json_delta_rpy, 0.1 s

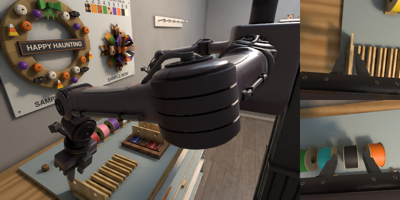R 685 -272 131, 42 0 -91, 0 -100 0, 60. L 492 476 123, 34 0 -94, 0 -100 0, 24. Base. Camera 72 709 527, 47 -80 -37, -87 -50 -3

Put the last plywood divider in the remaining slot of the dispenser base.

{"left": {"position": {"x": 0.8, "y": -1.0, "z": 0.9}}}
